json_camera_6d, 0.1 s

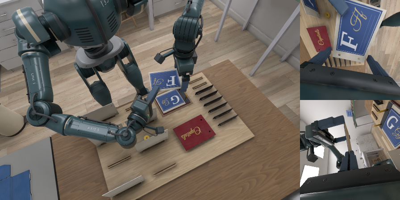R 22 -39 612, 47 -78 41, 8 50 86, 3. L 118 -91 627, 8 51 86, -12 -85 51, 110. Base. Camera 700, -8 -50 -86
{"right": {"position": [0.022, -0.039, 0.612], "rotation": [0.880, 0.372, -0.294, 0.077, 0.501, 0.862], "gripper": 0.003}, "left": {"position": [0.118, -0.091, 0.627], "rotation": [-0.990, 0.140, 0.008, -0.116, -0.850, 0.513], "gripper": 0.110}, "base": [0.000, 0.000, 0.000]}

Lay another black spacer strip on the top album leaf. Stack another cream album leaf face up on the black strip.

{"right": {"position": [0.022, -0.039, 0.612], "rotation": [0.880, 0.372, -0.294, 0.077, 0.500, 0.862], "gripper": 0.000}, "left": {"position": [0.118, -0.091, 0.627], "rotation": [-0.992, 0.129, 0.006, -0.108, -0.850, 0.516], "gripper": 0.094}, "base": [0.000, 0.000, 0.000]}
